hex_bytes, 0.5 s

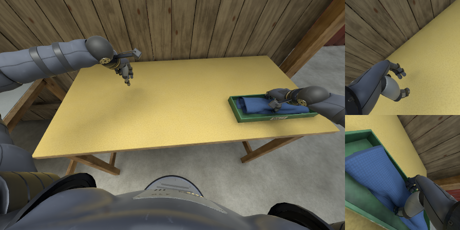R 511 492 396, 30 95 5, -10 -2 99, 57, tips 17 13 124, 20 85 125, 4 85 126, -13 87 122, -28 80 109. L -210 382 467, 0 100 0, 8 0 -100, 34, tips 15 -22 125, 24 -72 125, 6 -72 125, -10 -40 66, -21 -39 59. Base. Camera 1316, 0 83 56, 100 0 0

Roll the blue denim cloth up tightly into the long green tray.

8008068118008008001857EA60682580594E80780191F8017FB8A68087FC8BE7E8800800800800800800A3B800800800800800800800800800800800800800800800800800800
